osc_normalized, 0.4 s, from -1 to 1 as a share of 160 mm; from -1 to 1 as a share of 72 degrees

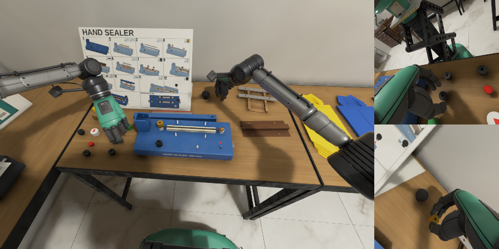R 665 -91 43, 0 0 -100, 96 27 0, 14, tips 14 32 124, 23 60 125, 6 62 125, -10 42 56, -22 42 51. L 443 283 40, 0 0 -100, 83 56 0, 33, tips 16 -22 125, 24 -71 125, 7 -70 125, -10 -40 66, -21 -39 60. Base. Head 4 43. Camera 151 6 495, 61 6 -79, 8 -100 -1

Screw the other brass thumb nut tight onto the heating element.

[-0.129, 0.009, 0.059, 0.000, -0.004, 0.004, 1.00, 0.000, 0.000, 0.000, 0.000, 0.000, 0.000, 0.000, 0.000, 0.000, 0.000, 0.000, 0.000, 0.000, 0.000, 0.000, 0.000, 0.000, 0.000, 0.000, 0.000, 0.000, 0.30, 0.000, 0.000, 0.000, 0.000, 0.000, 0.000, 0.000, 0.000, 0.000, 0.000, 0.000, 0.000, 0.000, 0.000, 0.000, 0.000, 0.000, 0.000, 0.000, 0.000]
